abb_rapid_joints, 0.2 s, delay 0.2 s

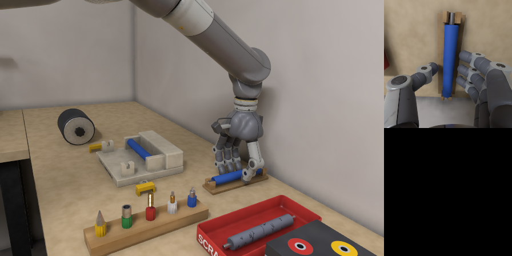R joints 52 70 1 50 -21 70 -105, 516 -578 839, 0 0 -100, 82 57 0, 40, tips 0 -33 176, 30 30 178, 0 30 178, -30 30 178. Torso joints 800. Base. Camera -195 -474 1175, 95 4 -30, 6 -100 5
MoveAbsJ [52.3,70.2,1.2,50.0,-20.7,70.4,-105.4], vmax, fine, tool0;
g_MoveTo 39.6;
Set_thumb [0.0,-32.5,175.7];
Set_index [30.3,30.3,178.3];
Set_middle [0.0,30.3,178.2];
Set_ring [-30.3,30.5,178.0];
Set_torso [800.0];
Set_base [0.0,0.0,0.0];

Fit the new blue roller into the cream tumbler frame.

MoveAbsJ [52.3,70.4,1.3,50.2,-20.6,69.7,-105.2], vmax, fine, tool0;
g_MoveTo 35.4;
Set_thumb [0.0,-28.6,175.7];
Set_index [30.3,25.3,178.3];
Set_middle [0.0,26.3,178.1];
Set_ring [-30.3,26.5,178.0];
Set_base [-0.3,0.0,0.0];
